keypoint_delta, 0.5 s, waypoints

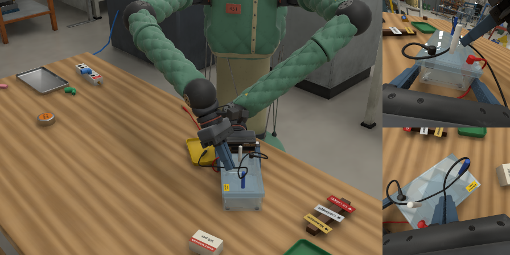R 88 754 1044, 37 84 -41, -49 -20 -85, 3. L 122 809 1115, -1 27 -96, -100 0 1, 104. Camera 1640, -1 52 86, 100 2 0

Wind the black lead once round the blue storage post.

R507487482447522517451524525 L500500499514500500486500500
